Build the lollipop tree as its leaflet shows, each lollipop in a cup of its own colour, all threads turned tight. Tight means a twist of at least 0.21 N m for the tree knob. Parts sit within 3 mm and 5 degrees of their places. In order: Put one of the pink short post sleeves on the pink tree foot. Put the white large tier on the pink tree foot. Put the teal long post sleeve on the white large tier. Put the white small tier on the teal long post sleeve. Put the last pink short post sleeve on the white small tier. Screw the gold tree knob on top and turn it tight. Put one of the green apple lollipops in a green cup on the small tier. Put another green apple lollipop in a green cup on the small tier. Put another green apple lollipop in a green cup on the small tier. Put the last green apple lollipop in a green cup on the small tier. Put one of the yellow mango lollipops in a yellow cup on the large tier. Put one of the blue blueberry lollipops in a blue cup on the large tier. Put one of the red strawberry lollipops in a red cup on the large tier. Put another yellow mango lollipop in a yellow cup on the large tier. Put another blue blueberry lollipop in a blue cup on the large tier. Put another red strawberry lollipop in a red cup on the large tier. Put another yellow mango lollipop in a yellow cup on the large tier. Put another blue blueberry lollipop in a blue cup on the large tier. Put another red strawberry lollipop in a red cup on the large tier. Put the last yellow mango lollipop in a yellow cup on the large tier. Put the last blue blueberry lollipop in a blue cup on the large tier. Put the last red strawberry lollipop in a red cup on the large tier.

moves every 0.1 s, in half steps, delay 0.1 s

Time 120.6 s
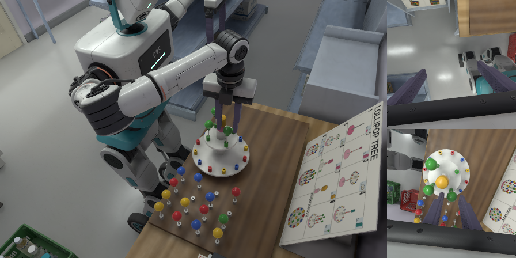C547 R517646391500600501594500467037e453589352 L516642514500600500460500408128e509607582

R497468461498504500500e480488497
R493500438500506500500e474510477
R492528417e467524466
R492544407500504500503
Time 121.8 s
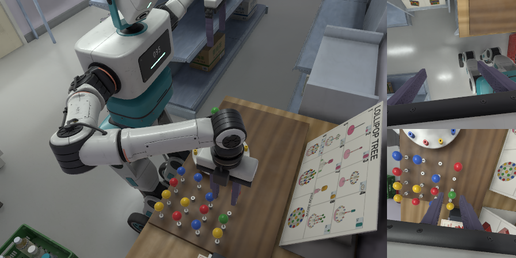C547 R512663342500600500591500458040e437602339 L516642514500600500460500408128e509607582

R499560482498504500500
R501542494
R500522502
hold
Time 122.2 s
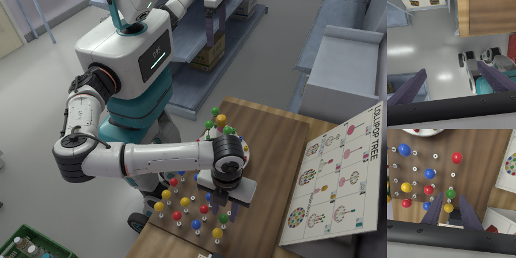C547 R512676337500600500590500456040e436607337 L516642514500600500460500408128e509607582

R500500500
hold
R500502500
R498512502
R498524502
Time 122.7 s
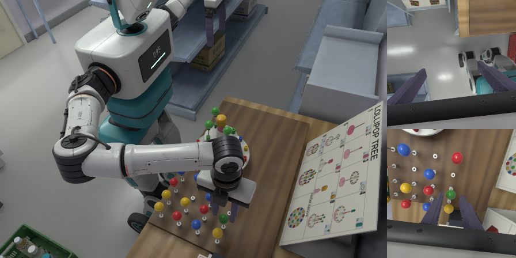C547 R511677337500600500590500456040e436607337 L516642514500600500460500408128e509607582

R500532502
R500534500
R500528500
R500520500
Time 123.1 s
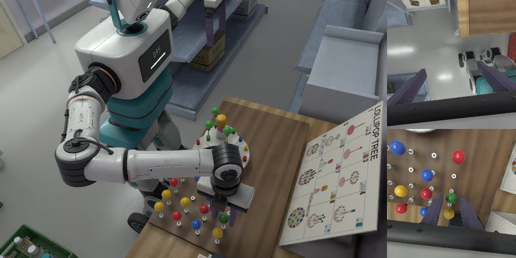C547 R511683337500600500590500456040e436610336 L516642514500600500460500408128e509607582

R500510500
hold
hold
R500500500500500498481
hold
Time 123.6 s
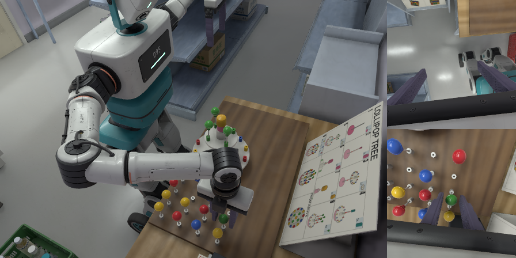C547 R511686337500600500590500456040e436611336 L516642514500600500460500408128e509607582

hold
hold
hold
hold
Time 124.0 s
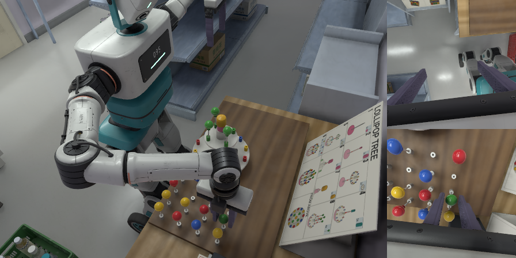C547 R511686337501600500590499456027e436611336 L516642514500600500460500408128e509607582

hold
R500500500500500502493
R500500500500500502504
hold
hold
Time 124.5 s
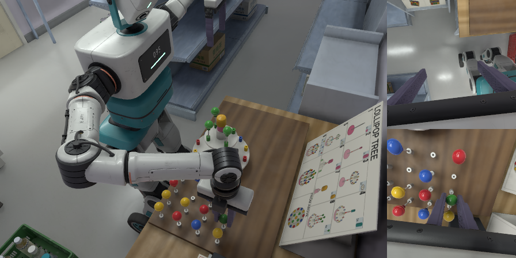C547 R511686337500600500590500456027e436611336 L516642514500600500460500408128e509607582

hold
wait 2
R500478500
R500456502
R499438504e497472506
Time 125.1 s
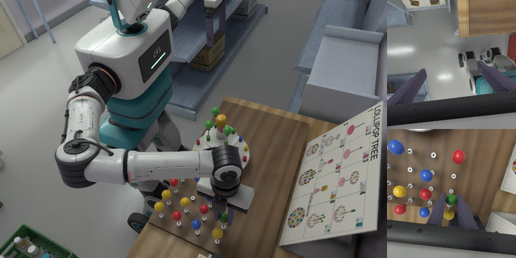C547 R511683337500600500590500456027e436610336 L516642514500600500460500408128e509607582

R505430509500502500500
R515428531
R523432555500504500500
R532440573500504500500
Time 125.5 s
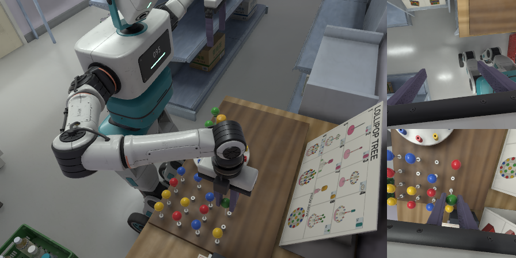C547 R513668342501600500589499454027e437604338 L516642514500600500460500408128e509607582

R536450583500504500500
R536454587500504500500e547466533
R533454589502504500500e546464536
R533454589502506500500
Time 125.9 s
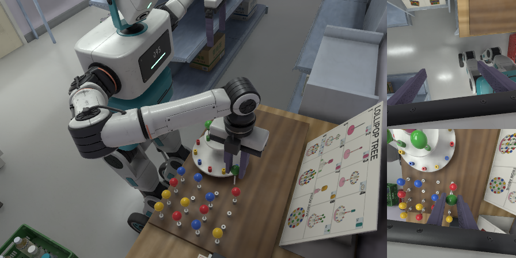C547 R520657358500600499588499452027e446597344 L516642514500600500460500408128e509607582

R529456588502506500500
R525454590500504500500
R520454593500504500500
R512454593
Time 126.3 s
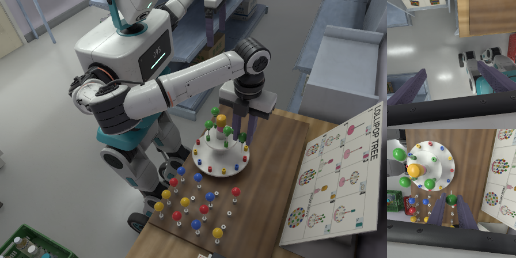C547 R527647378500600500586500448027e457590353 L516642514500600500460500408128e509607582

R501456589500502498500e519466542
R486468581e507468530
R474486569502504500500e501480516
R478518545
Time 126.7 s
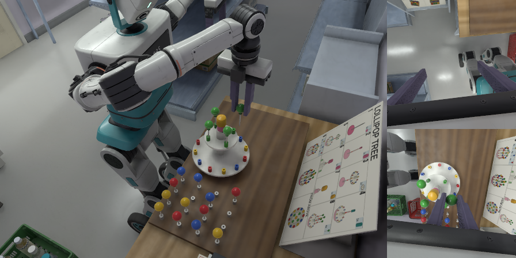C547 R526638400501600499584499446027e462583362 L516642514500600500460500408128e509607582

R488542524502502500500
R496546510
R499538504
R500522502
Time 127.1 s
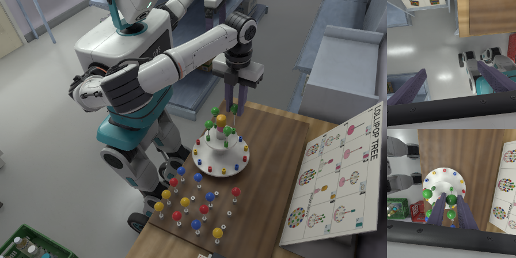C547 R524645405501600500583500445027e462584362 L516642514500600500460500408128e509607582

hold
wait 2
R499504496
R499506494
hold
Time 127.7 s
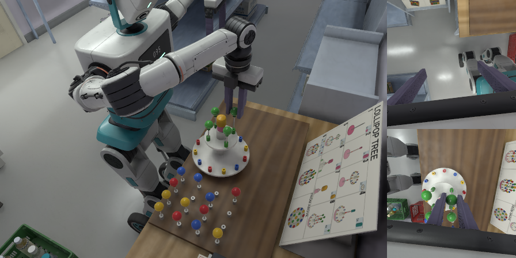C547 R524648405501600500584500445027e462586361 L516642514500600500460500408128e509607582

R500502498
R500508500
R500518500
R500524500
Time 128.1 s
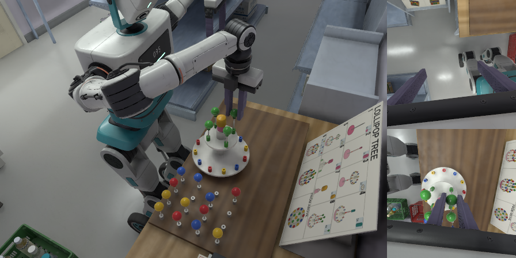C547 R524649404501600500584500445027e462586360 L516642514500600500460500408128e509607582

R500524500
R500514500
R500504500
hold
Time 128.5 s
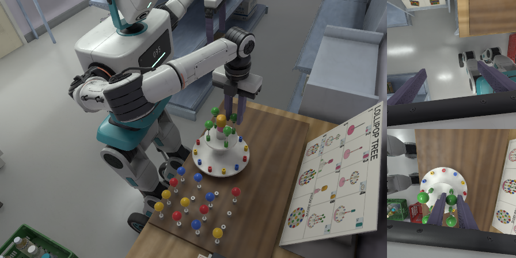C547 R524654404501600500584500445027e463588359 L516642514500600500460500408128e509607582

hold
R500500500500502500510
hold
hold
hold
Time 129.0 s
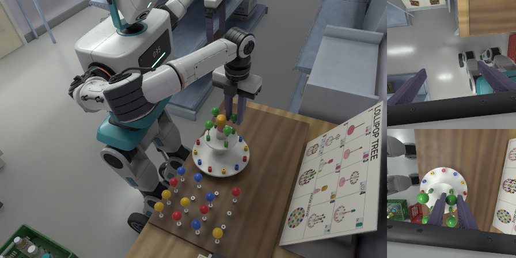C547 R524654404501600500583500444027e463588359 L516642514500600500460500408128e509607582

hold
hold
R500488500
R500464500
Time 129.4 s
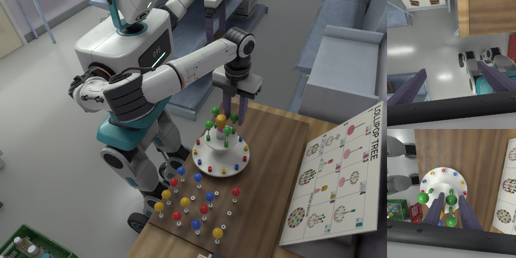C547 R524653404500600500583500444037e463588359 L516642514500600500460500408128e509607582

R498442498500498500500
R495432493e488470512
R482444477500496500500
R464470451
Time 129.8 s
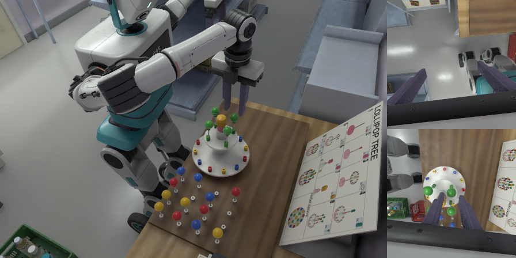C547 R523642403501600500584500445037e461584361 L516642514500600500460500408128e509607582

R449496430500496500500
R443516421500496502500
R439528420500496502503
R441536421500496502500e428532449
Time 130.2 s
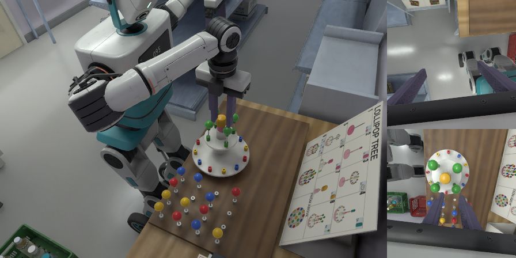C547 R511641388501600500585500448037e449586351 L516642514500600500460500408128e509607582

R443540421498496502500e427534455
R442542423498496502500e428540459
R442546425500496502500e427542465
R444550425500496502500
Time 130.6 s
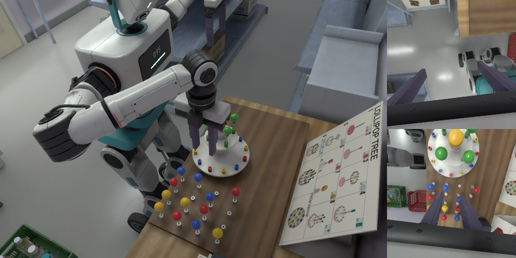C547 R498650370501600500587499451040e432594340 L516642514500600500460500408128e509607582

R448552428500496500500
R451558433500496500500
R459566444498496502500
R474574463498496502500
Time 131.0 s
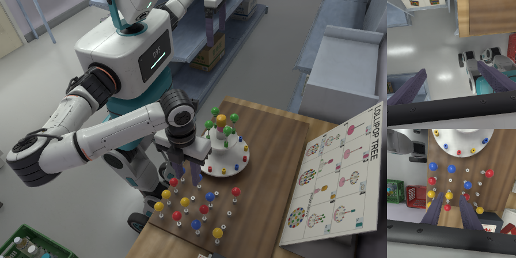C547 R488661356501600501588499453040e416606335 L516642514500600500460500408128e509607582

R487568482
R495550493
R498530500
R500512502500500500500
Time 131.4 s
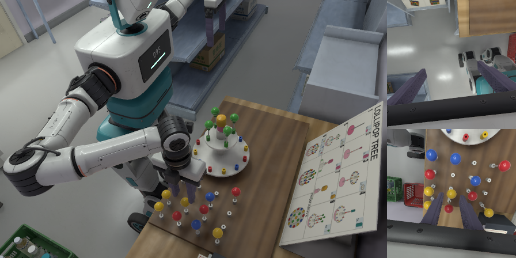C547 R484676351500600500589500455040e411612334 L516642514500600500460500408128e509607582

hold
hold
R502512498
R502526498
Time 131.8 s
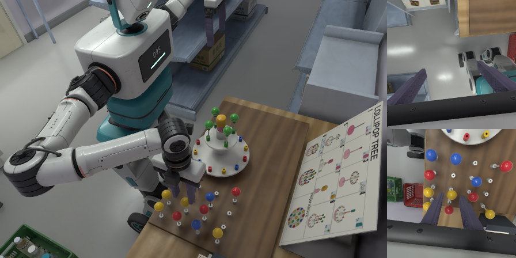C547 R484677351500600500589500455040e411613334 L516642514500600500460500408128e509607582

R502534500
R500534500
R500528500
R500520500e502500500
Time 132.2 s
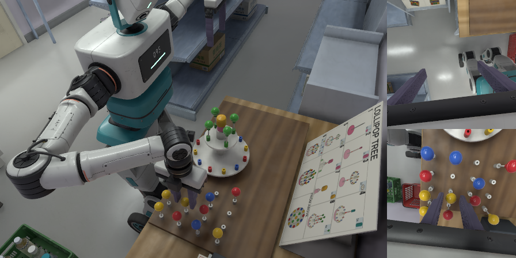C547 R484683351500600500589500455040e411614333 L516642514500600500460500408128e509607582

R500510500e500496500
Re500498500
hold
R500500500500500500481
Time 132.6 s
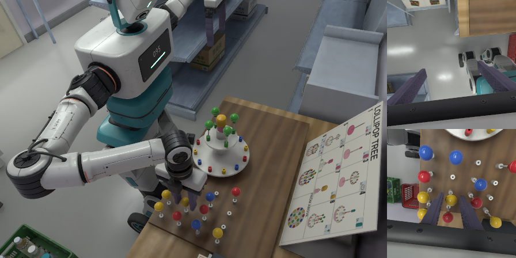C547 R484686351500600500589500455040e411614333 L516642514500600500460500408128e509606582

hold
hold
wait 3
R500498500500500500494
hold
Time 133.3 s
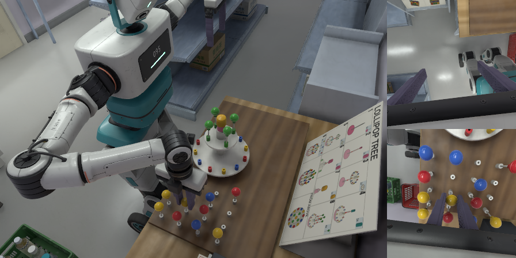C547 R484686351500600500589500455027e411614333 L516642514500600500460500408128e509606582

R500500500
hold
hold
R500480500
R500458500
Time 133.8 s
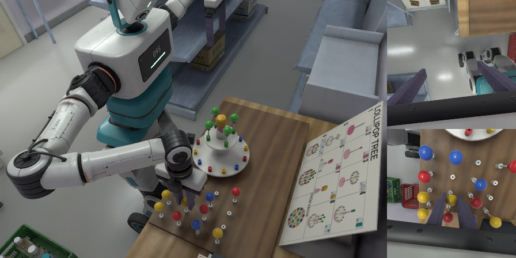C547 R484686351500600500589500455027e411614333 L516642514500600500460500408128e509606582

R500442502
R501434508500498500500
R500432533
R502438557500496502500e523464506
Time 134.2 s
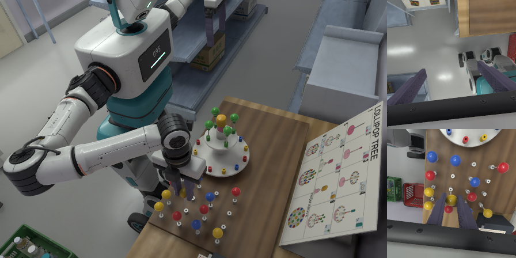C547 R484672353501600500590499456027e411612334 L516642514500600500460500408128e509606582

R502450580
R504460592502498500500
R506466596502496500500
R505468598502496500500
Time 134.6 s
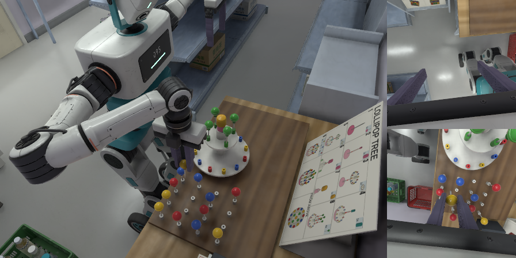C547 R485661371500600499591500458027e418604335 L516642514500600500460500408128e509607582

R507466599502496500500e553450523
R508466597502496500500e554446530
R510466597502496500500e559450535
R514466598502496498500e562452541
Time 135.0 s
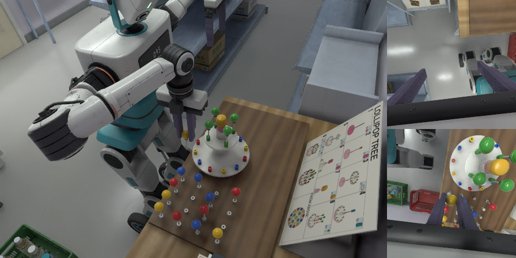C547 R486654392500600499592500461027e430593340 L516642514500600500460500408128e509607582

R518466596502496498500e561452547
R520466595502496500500e561454555
R529464592e560458561
R536466585502498500500e558466563
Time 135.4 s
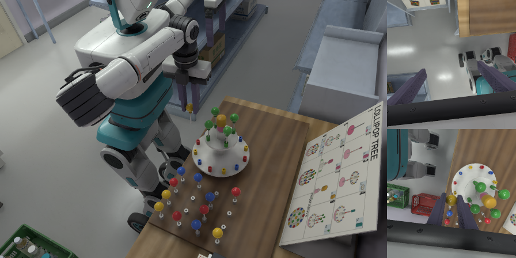C547 R491646414500600499593500463027e445582352 L516642514500600500460500408128e509607582

R544474560e548478551
R555484532502498498500
R568504508502496498500
R572524494
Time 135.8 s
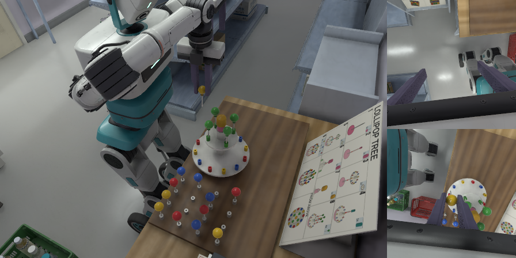C547 R500641425499600500593500464027e457577364 L516642515500600500460500408128e509607582

R558554494500498498500
R535578496500496498500
R515588496e519530493
R502586498500498498500
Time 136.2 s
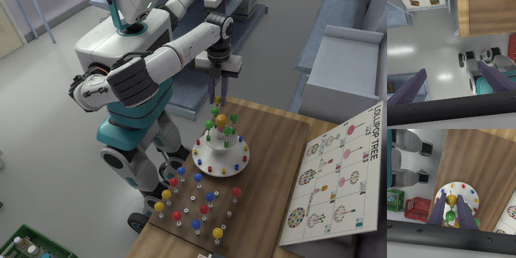C547 R512655424499600500594501467027e465583365 L516642514500600500460500408128e509607582

R500566500
R500542500
R500520500
R500506500
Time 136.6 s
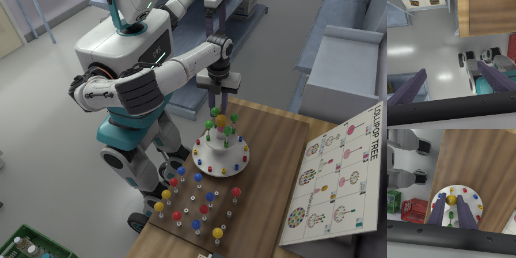C547 R513667424500600500595500468027e468588364 L516642514500600500460500408128e509607582

hold
hold
R502502498498500498500
R503506496
R502504498498500498500
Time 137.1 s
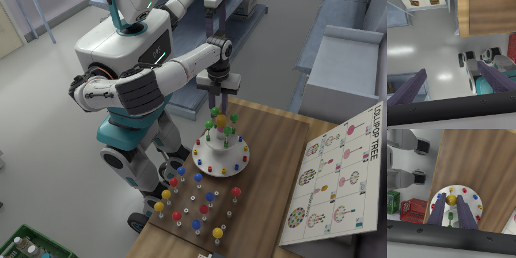C547 R513668424501600500595499468027e468589364 L516642514500600500460500408128e509607582

R500502500
R500508500
R500518500
R500524500
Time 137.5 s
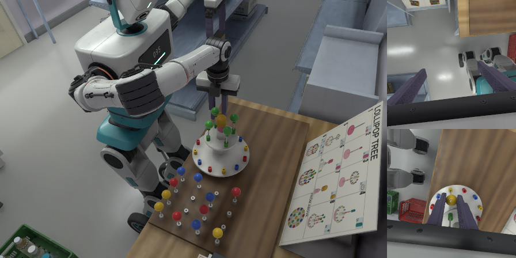C547 R513670423502600499595498468027e468589364 L516642514500600500460500408128e509607582

R500524502
R500516502
hold
hold
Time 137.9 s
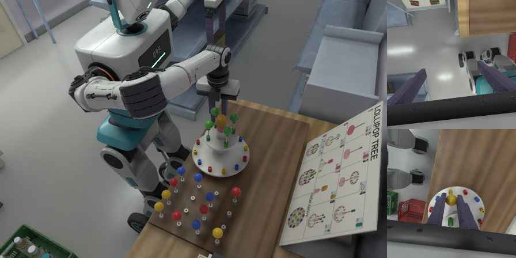C547 R513674424502600499595498468027e469591364 L516642514500600500460500408128e509607582

hold
R500500500500500500510
hold
hold
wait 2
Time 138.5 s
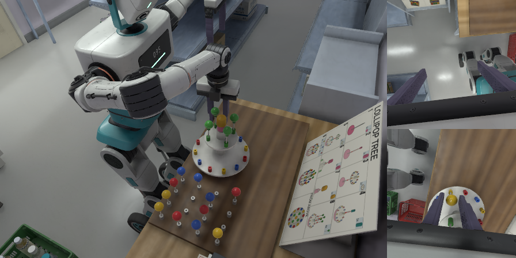C547 R513674424502600499595498468037e469591364 L516642514500600500460500408128e509607582

hold
R500488500
R498466500
R500440498500502500500
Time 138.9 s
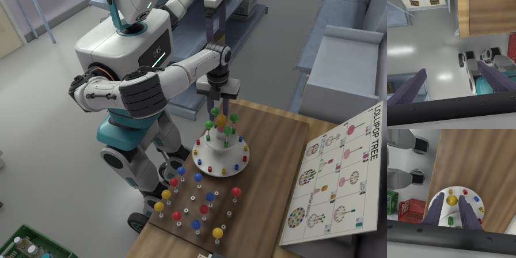C547 R513672424502600499595498468037e469591364 L516642514500600500460500408128e509607582

R500416500500508500500e480462509
R499404496500516502500e474456510
R496402489500518502500e473460505
R489410472500520500500e465468494
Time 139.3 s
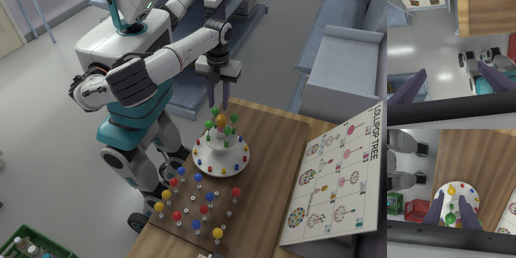C547 R513653423502600499592498460037e465583365 L516642514500600500460500408128e509607582

R480424450500520500500e453478478
R475442431502520502500e447490464
R472462418502520502500e443500456
R469488411500518502503
